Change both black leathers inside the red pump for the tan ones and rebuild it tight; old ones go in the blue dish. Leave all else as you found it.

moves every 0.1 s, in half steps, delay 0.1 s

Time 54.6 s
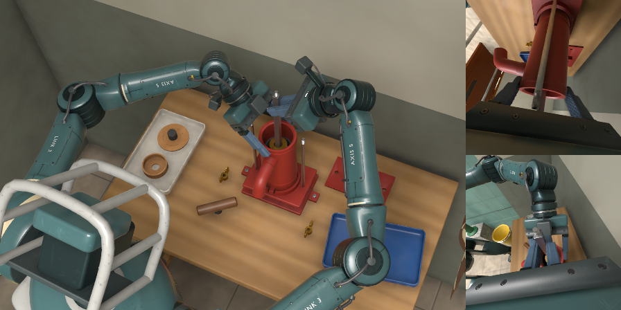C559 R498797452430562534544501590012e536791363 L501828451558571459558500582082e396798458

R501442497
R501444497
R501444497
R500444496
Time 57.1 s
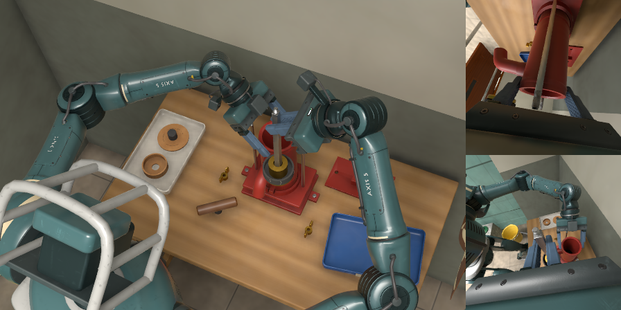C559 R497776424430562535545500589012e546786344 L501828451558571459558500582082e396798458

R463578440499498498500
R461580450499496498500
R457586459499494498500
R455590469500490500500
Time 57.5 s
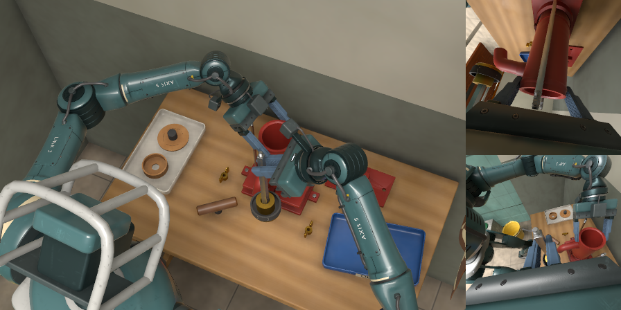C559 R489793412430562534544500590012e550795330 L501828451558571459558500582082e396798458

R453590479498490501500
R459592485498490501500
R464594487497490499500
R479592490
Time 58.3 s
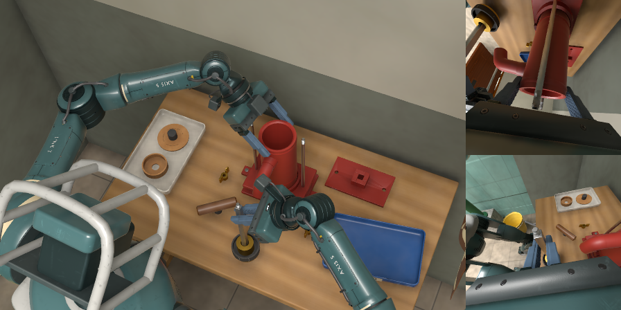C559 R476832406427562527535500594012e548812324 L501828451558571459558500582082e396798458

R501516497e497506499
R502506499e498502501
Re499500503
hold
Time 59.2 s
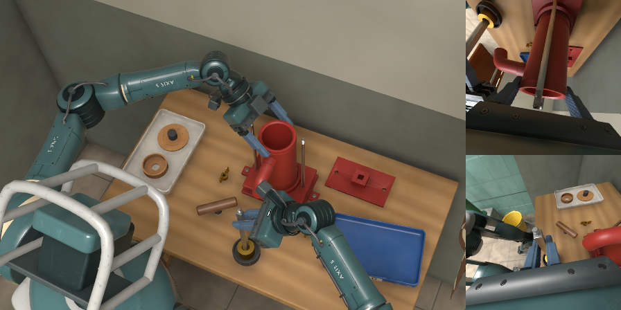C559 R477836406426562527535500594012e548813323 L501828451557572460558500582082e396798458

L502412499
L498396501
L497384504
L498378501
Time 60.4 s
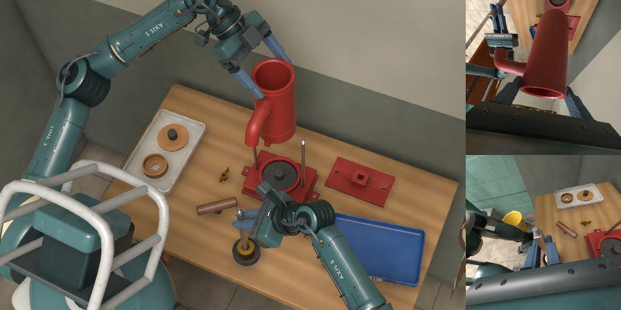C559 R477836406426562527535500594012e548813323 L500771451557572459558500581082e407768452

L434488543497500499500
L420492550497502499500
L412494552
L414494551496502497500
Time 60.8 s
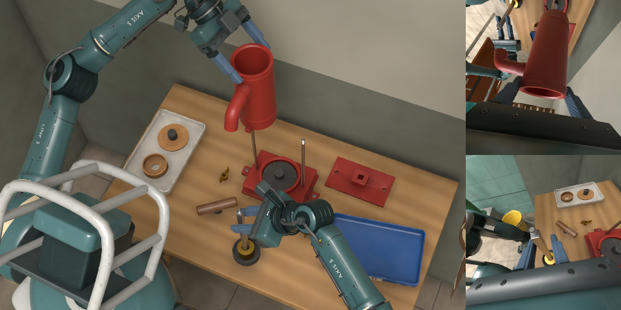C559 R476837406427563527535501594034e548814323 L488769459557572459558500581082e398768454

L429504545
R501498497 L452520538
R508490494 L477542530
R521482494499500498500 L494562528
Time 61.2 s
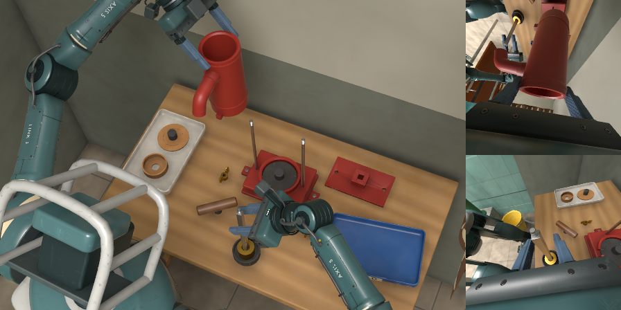C559 R476837406427563527535501594040e548813323 L474772469557571459559500581082e388771457

R546478501497510495500 L506580526
R567482513494522492500 L512592528
R568506532492536488500 L515596528
R562530551491546487500 L515596528
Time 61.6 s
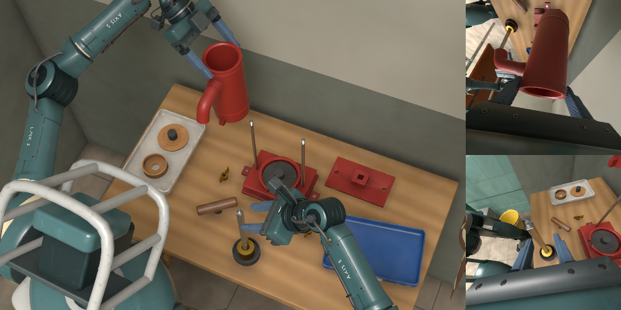C559 R485833407431566531542502591040e549810320 L475790476557571459559499581082e386781459

R543552561492552488500 L514594527
R529566566495554489500 L513596525
R521572568498554492500 L511596521
R521570568502556495500 L508594516
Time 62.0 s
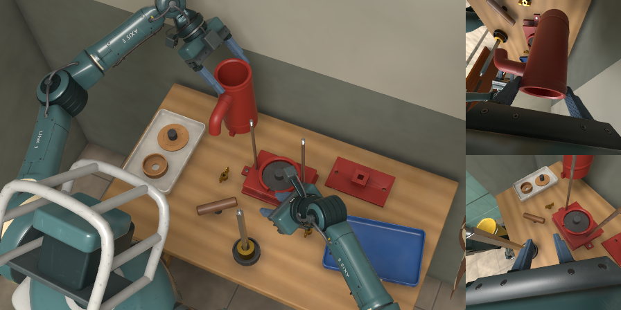C559 R495843419451573548572502570040e549810323 L478812482557571459559499581082e389791460

R518564570505556497500 L505584509
R514558571511556499504 L499572503
R506544578514552502500 L497552499
R501528576515548503500 L496532497
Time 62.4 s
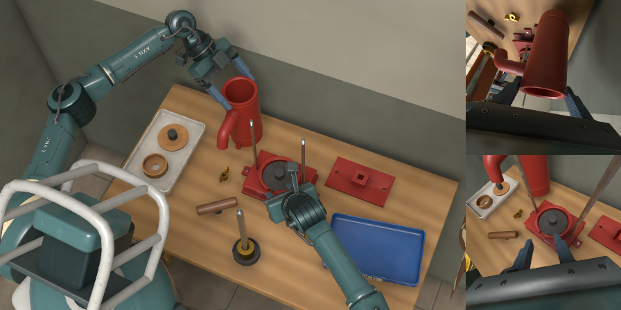C559 R499857435476572565593499536044e546818331 L480833485557571459559499581082e391800459

R497514560513536504500e466542544 L496516497
R497506538510522502500 L497508499
R497502520505512502500 L497502499
hold
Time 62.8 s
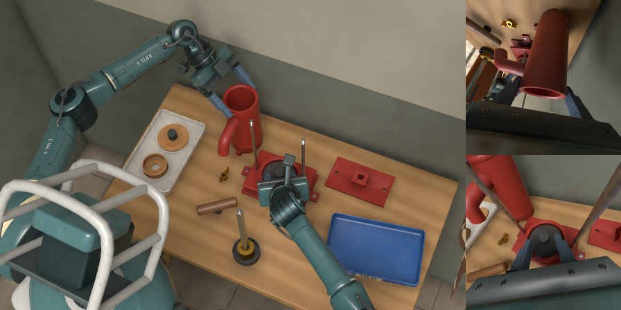C559 R499861448493565576599500510044e539827340 L480839485557571458559500581082e391803459

hold
hold
L496502500
hold
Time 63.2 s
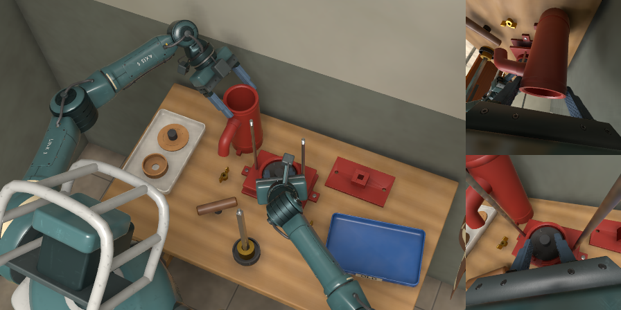C559 R499861449494564576600500508044e538828340 L480839484557570458559499581082e391803459

hold
L496500500
L497504499499502503511
hold
L499502498
hold
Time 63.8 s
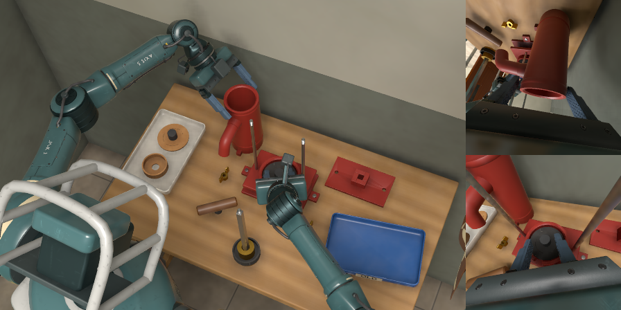C559 R499861449494564576600500508044e538828340 L480839484557571458560500580093e391803459

L500500500500500500517
R500506504 L494492505
R500512509 L485480510502500499500
R500522513 L463464516511508495500
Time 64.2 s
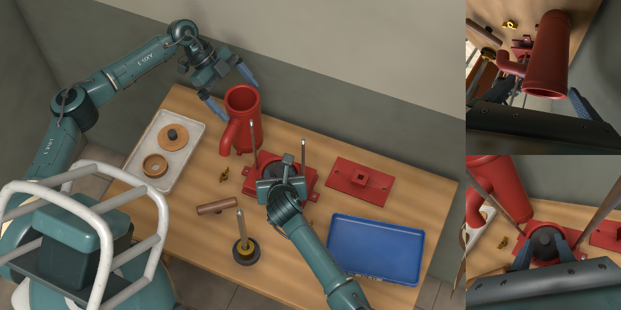C559 R499861449494564576600500508044e538828340 L479839485557571458560500580110e391802459

R500526518 L443460520525520487500
R499524516 L421472518546536476500
R499516512500500500460 L411492510565552469500
R501508506499500498460 L408512504577560470500
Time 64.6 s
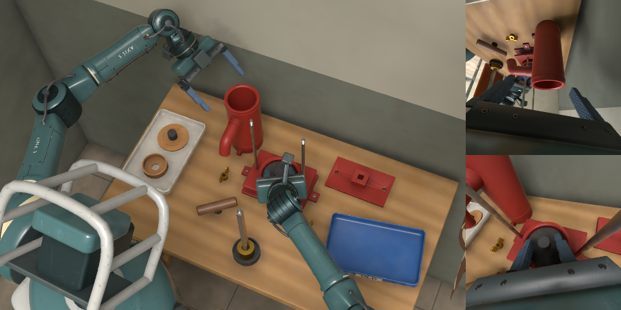C559 R499866452494564576600500508044e536830343 L468832488558573463570479569110e379800460

R501502502499500498460 L416522503578562472460
L426540500579564475460
L436556499579566480460
L445570497579566484460
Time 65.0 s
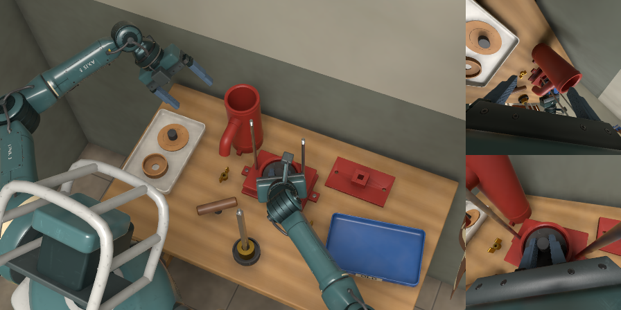C559 R499867453494565576600499508023e535830343 L450837489561577480579440509096e356803456

L449580497581566488460
L452586498583566491466
L453584497580564495500
L453580497578562498500
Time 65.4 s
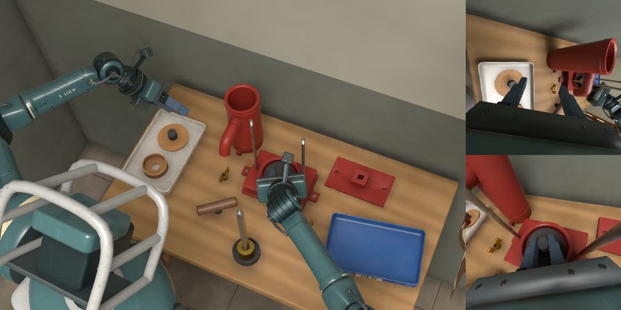C559 R499867453494565576600499508021e535830343 L438853489562578498560450438060e342806448

L458574497572558501500
L468556499555544503500
L481534498536528504500
L490516498519514502500
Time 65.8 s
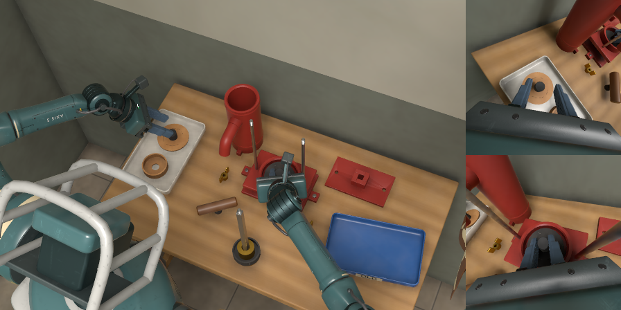C559 R499867453494565576600499508021e535830343 L430868488564576512528492404044e333807443

L497506499
hold
hold
hold
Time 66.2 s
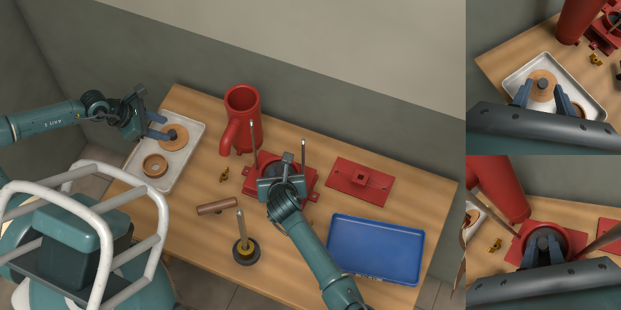C559 R499867453494565576600499508021e535830343 L429870488564575514522500402044e332807442

hold
R500486500 L503506501
R500472500 L507516501
R500458496500498500500 L514526502
R497452486500494500500 L517532503
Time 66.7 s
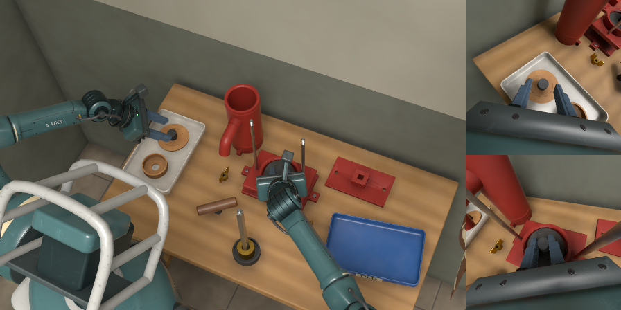C559 R499865453494565576600499508021e536829344 L429872488564575514522500402044e333808442

R496464457500484500500e530468467 L515528503e519510511
R498484431500474500500 L510520502500500500460
R514498418500468500500 L507508501500500500460
R531502417498468501500 L500504500500500500460
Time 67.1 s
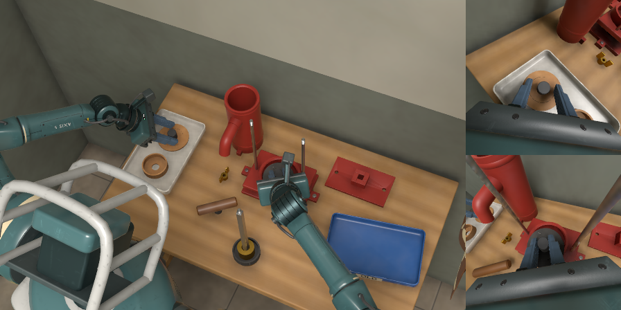C559 R499858445487565575598499519021e542823337 L433877489564575514521500402043e337811444

R557506428498470501500 L498500501500498500466
R579510439500474500500
R590510447500480500500
R589510446500484500500
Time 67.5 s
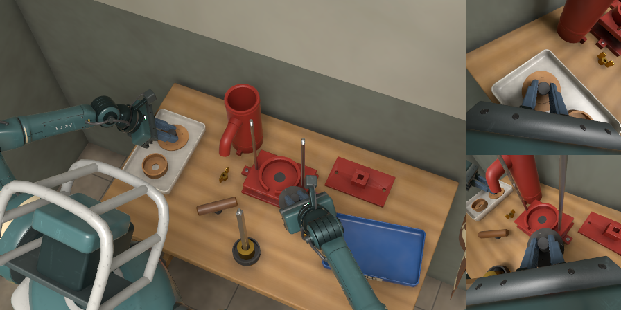C559 R510859429471565570592499539021e548814319 L433878489564575514522500403022e337811444

R587510442503488501500
R583514442
R579518444500498500500
R571522450 L500500500
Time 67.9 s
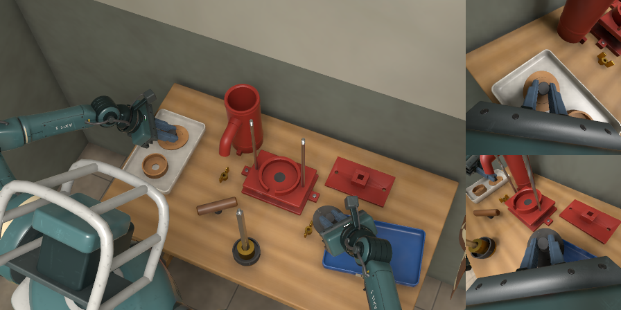C559 R529861417465565568589499546021e548811306 L433878489564575514522500403020e337811444

R551540463
R528558479
R509558491
R502542499
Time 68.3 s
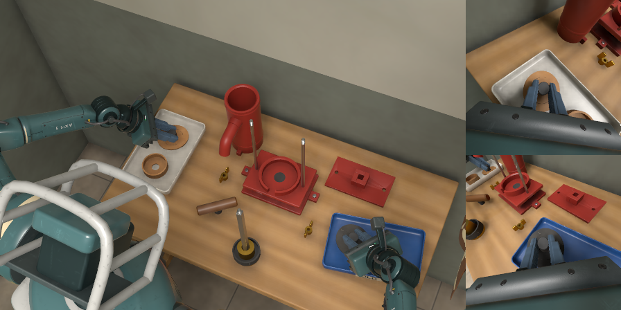C559 R540870409465565568588499547021e547813301 L433878489564575514522500403020e337811444

R500528500
R500520500
R500510500
hold
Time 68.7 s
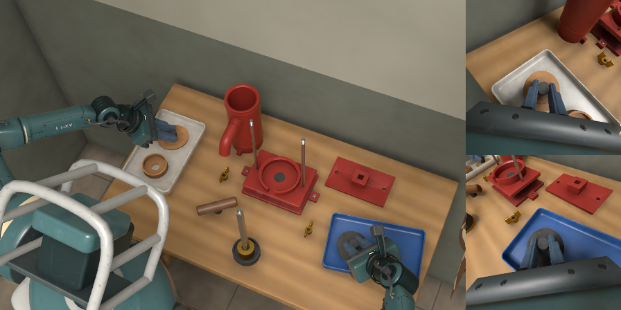C559 R540877409465565568588499547021e546816302 L433878489564575514522500403020e337811444

hold
R499502498 L500488500
R499500498500498500524 L500472500
L503446496
R498498501500500500500 L510432484
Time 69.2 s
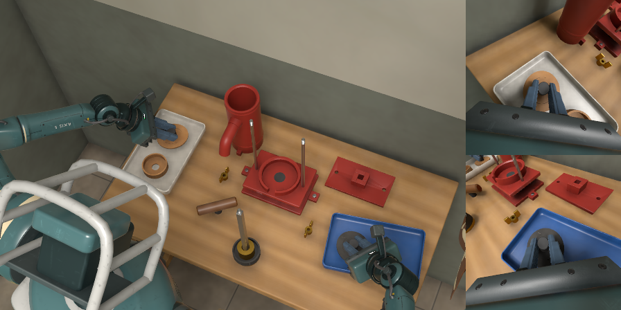C559 R540877409465565567588499547024e546816302 L432875489564575514522500403020e336810444

L521442458
L532464432
L539484415
R502498499 L544490406
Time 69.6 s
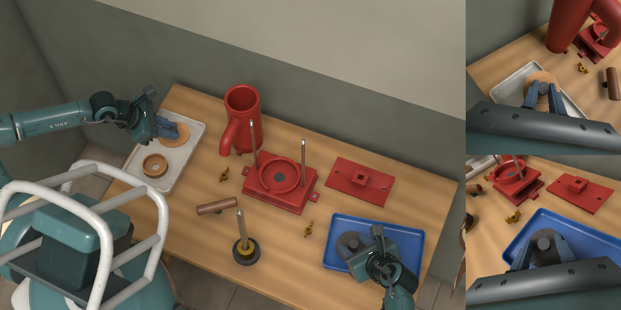C559 R540877409465565567588499547045e546816302 L437864480564575515522500403020e334806443

R504490495 L547494402
R504478491 L550494405498500501500
R493462486499494498500 L556494411498498501500
R474454484497488499500 L565492420498494501500
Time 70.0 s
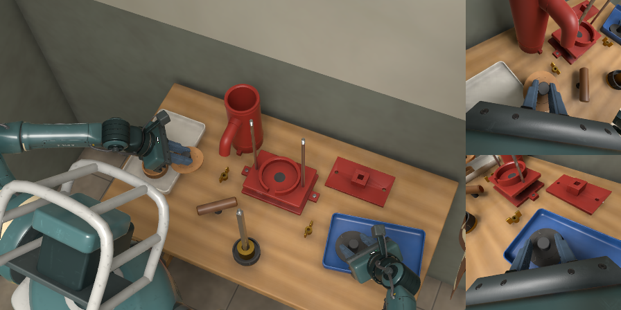C559 R541874408465565567588499547045e546815301 L447863460564576515522500403020e338810445

R443456489496478497500 L578492433498486501500e588554527
R414468495496470497500e507484510 L586492449500482500500e608554526
R400476497496466500500 L595492462500478500500e625554519
R395480497496464502540 L601492473500474500500e635550510
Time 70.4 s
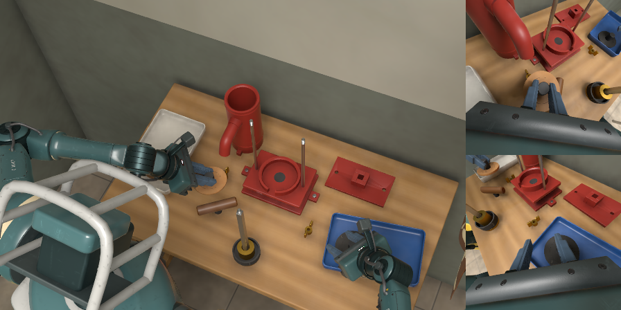C559 R529866406457567560580499560045e547811300 L463861446562576519531499405020e355821450

R392490499499462503540 L603492481500472500500e639540499
R390500500501462502540 L603492490502472499500
R392510499502462504500 L598494515502470499500
R395518497504464507500 L588498540500468500500
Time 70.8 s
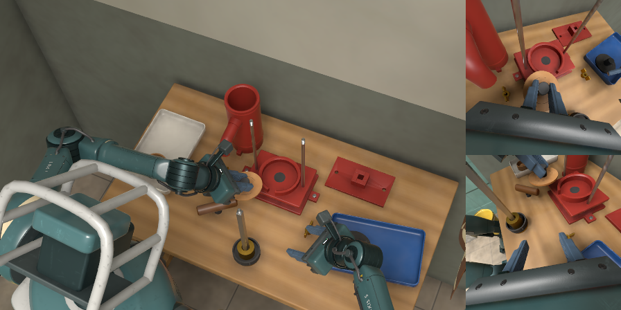C559 R507864405442568545561500579066e548813307 L484859442557576532549500413020e384830450

R402520496505466509500 L571502551499472498500
R414518499504472507500 L552510545501478497500
R439512500503480505500 L529518530502486499500
R462508499502486504500 L512522514
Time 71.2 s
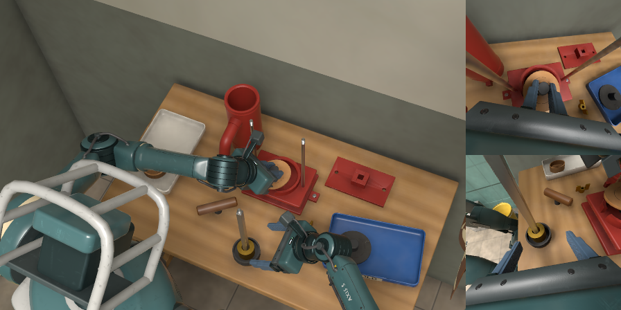C559 R486867405429563531541500591088e546820316 L500860450549576543566499425020e401831446

R484504499 L502516504
hold
R500500500
hold
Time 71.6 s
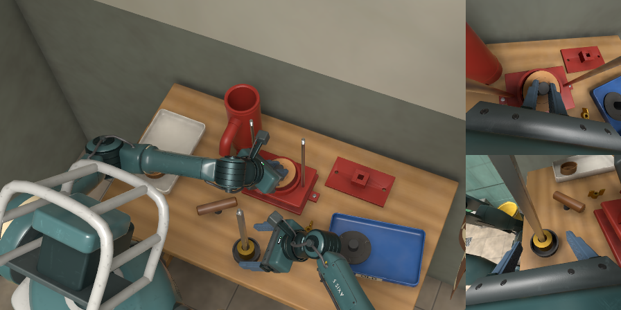C559 R481868405427562527535500594088e545822319 L502863452548576544568500427020e403832445

hold
R496506500 L501510502
R492516502 L502518504
R487528505 L501522502
R485532506501500502500 L500522500
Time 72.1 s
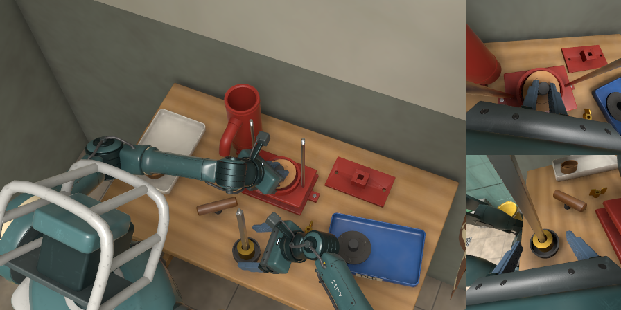C559 R480871405427562527535500594088e545823320 L502866453548576544568500426020e403832445

R487528505 L500520500
R489522501 L500518500
hold
R498504501
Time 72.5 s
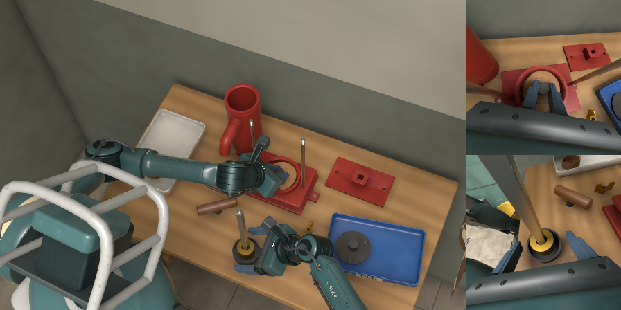C559 R477876406426561527535500594088e543826321 L502869453549575545568500426020e402834444

hold
R500500500500500500460
R502500499500500500460
R503500501500500500460
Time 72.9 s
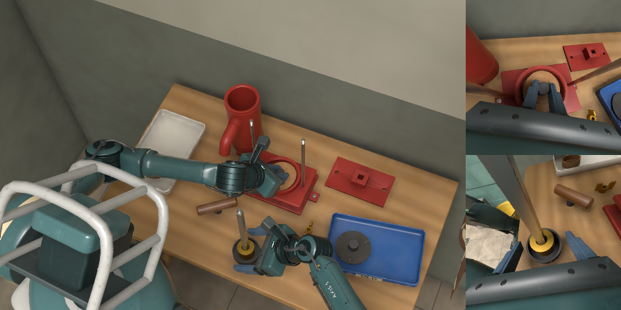C559 R477876406426562527535500594081e543826322 L502869453549575545568500426020e402834444

R501500502500500500460
R500500500500500500460
R500500500500500500490
R500500500500500500490
R500500500500500500490
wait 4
R500486500 L497506499
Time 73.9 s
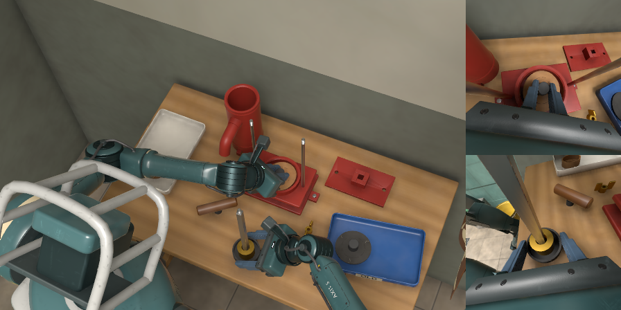C559 R477876406426562528535500594065e543826321 L502869453549575545568500426020e402834444

R500472500 L497504499498500501524
R499458503
R499448503
R501428502 L500500500
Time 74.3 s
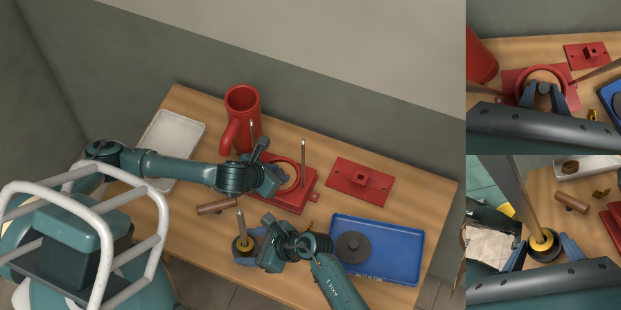C559 R477870406426562527535500594065e544824321 L502869452548576544568500426033e402834444

R501410502e516460501
R500398500e517454503
R501390502e515454503
R501388502e513456507
